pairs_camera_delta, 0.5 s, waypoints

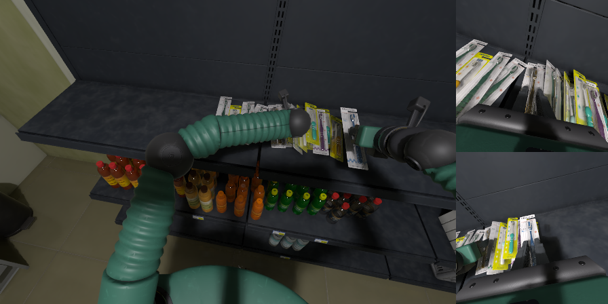R 377 -59 585, 15 -22 96, 98 14 -12, 15. L 188 -117 759, 8 -17 98, 100 4 -7, 22. Base. Head 10 51. Camera 543, 0 -62 -78

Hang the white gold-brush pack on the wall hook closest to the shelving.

R: rotation rx=+0.0 ry=+0.0 rz=+0.0 grip=-5 | L: position x=+0 y=+1 z=+1 rotation rx=-0.1 ry=-0.1 rz=+0.1 grip=-5 | base forward=+0 left=+0 turn_left=+0.0
